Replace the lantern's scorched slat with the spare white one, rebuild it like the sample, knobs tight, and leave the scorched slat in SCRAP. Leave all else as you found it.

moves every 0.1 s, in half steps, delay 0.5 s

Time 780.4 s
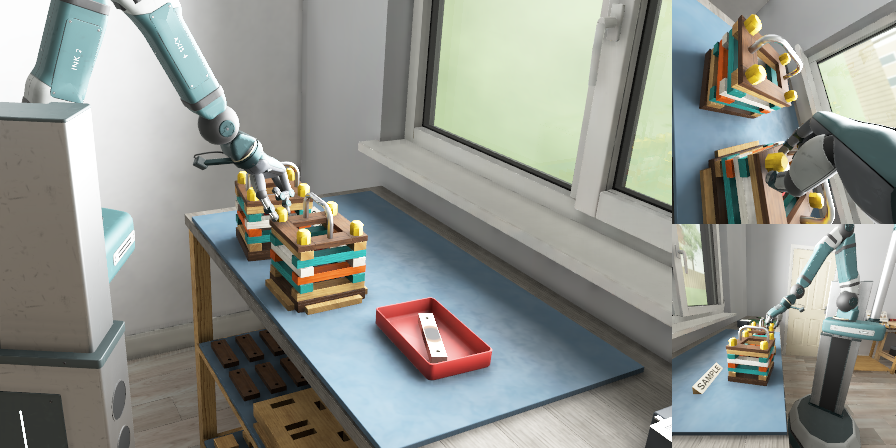C523 R475635588533593482549500587015t515525624i516568625m506543573e407511543

R506498499519538526500i500497499
R511498496536572544500t501512497i501491497m500500498
R511498492550590546500t502519494i502483494m500500497
R508498489557594537500t502516496i502486496m500500498
R504500486563594527500t501504499i501496499m500500501
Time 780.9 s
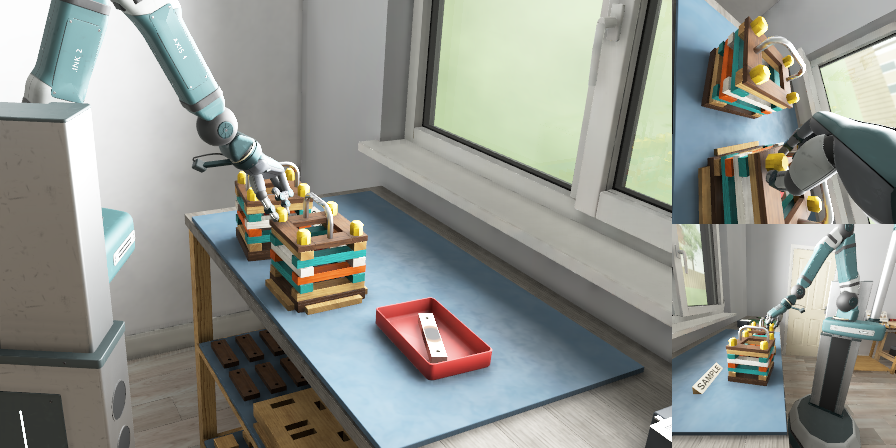C523 R475635588534592482548500588013t515527624i515566626m506543574e407511543

R502500487560580517500t500497500i500502500m500500502
R501498497513516502500t501495500i500505500
R501496506460448490500
R499498510437414477500
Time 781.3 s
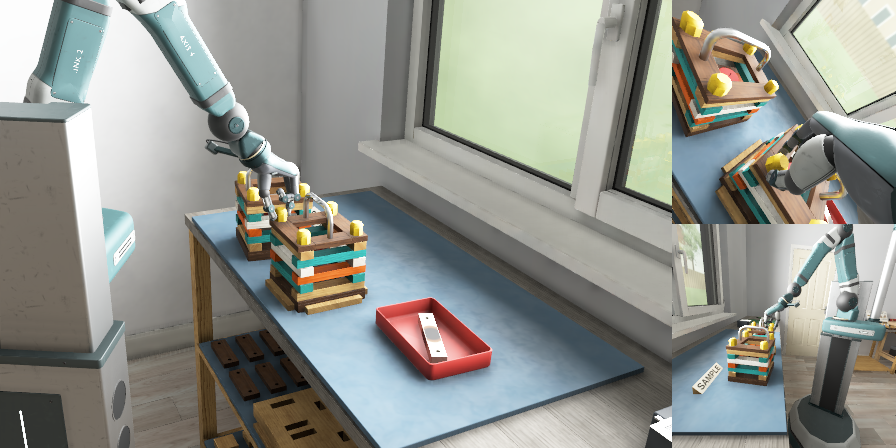C523 R476635588504600497581499558011t514528624i515564625m506543573e408512542

R494498510439404467500t501505500i500496500
R489500508446404456500t501502500i500499500
R488502507457420455500t501508499i500493499m500500499
R496502502492484490500t500501500i500499500m500500501
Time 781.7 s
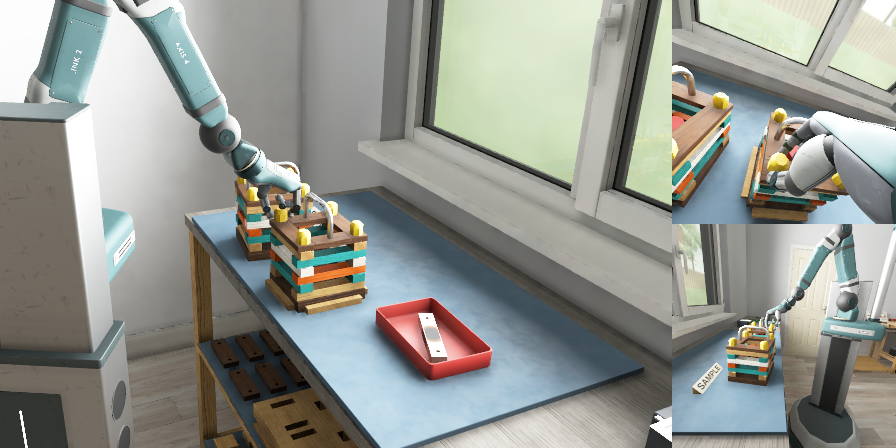C523 R476635588497596529599499515015t514525624i516566625m506543574e409512541

R508498498526554531500t501509498i501491498m500500499
R511498494547588545500t501516496i502484495m500500497
R507500492556594540500t502515496i502485496m500500498
R503502489563594527500t501505499i500497499m500500501
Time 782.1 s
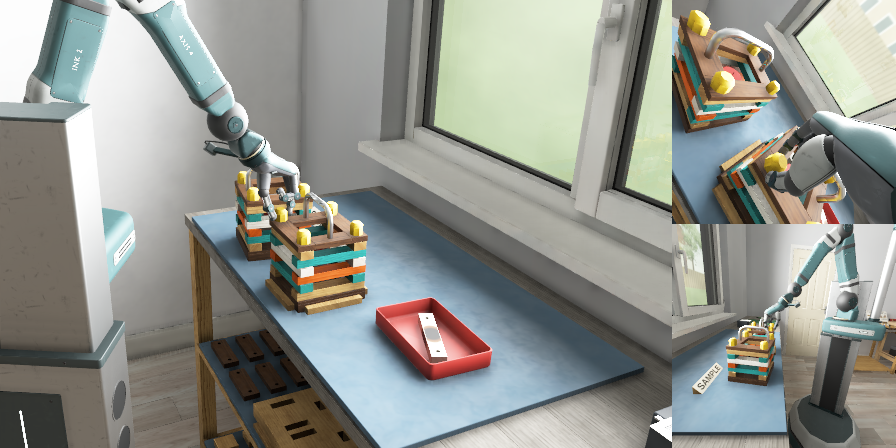C523 R476635588516598487567499574014t515526624i516567625m506543574e407511542

R501502486561580516500t502498500i500503500
R502498495513516502500t502497500i500504500
R501496506460448490500
R500496512437414477500
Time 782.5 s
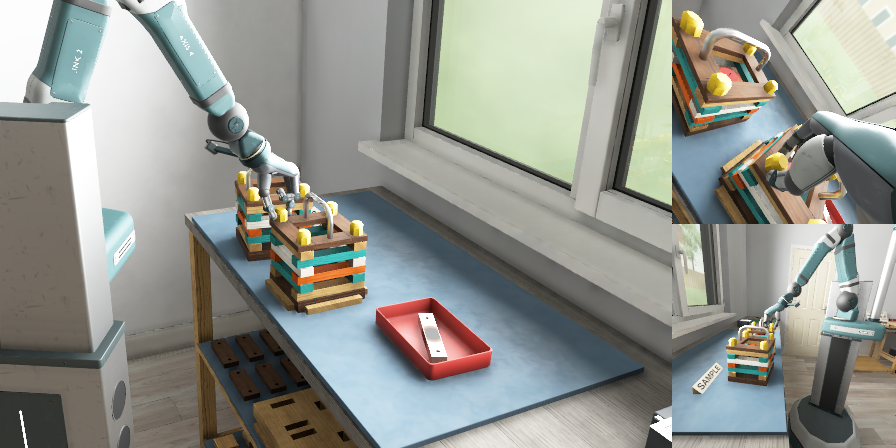C523 R476635588504600497581499558012t514527624i516565625m506543573e408512542

R495498512439406467500t500504500i499496500m500500501
R489500508446406456500t500509501i499491501
R488502507457420455500t501504500i500498500m499500500
R496502502491484491500t501510497i502492497m500500497
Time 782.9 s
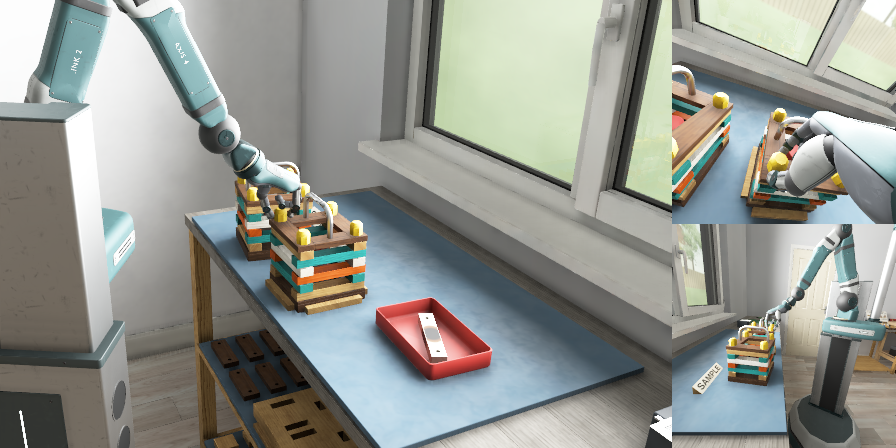C523 R476635587497596529599499515014t514526624i516567625m506543573e409512541

R508500498526554531500t501517494i503484493
R511498494547588545500t501518494i502483494m500500497
R507498492557594537500t501513496i501488496m500500498
R505498488565594526500t501504499i500497499m500500501
